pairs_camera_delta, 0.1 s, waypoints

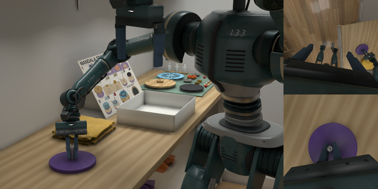R -249 218 1523, 7 98 -19, -99 4 -15, 14. L -6 -85 976, 0 96 28, -70 -20 69, 110. Base. Camera 668, 0 -96 -28

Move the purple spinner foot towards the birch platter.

R: position x=+2 y=-31 z=-14 rotation rx=-0.5 ry=-0.9 rz=+0.4 grip=-14 | L: position x=+1 y=+0 z=+0 | base forward=-1 left=+0 turn_left=+0.0
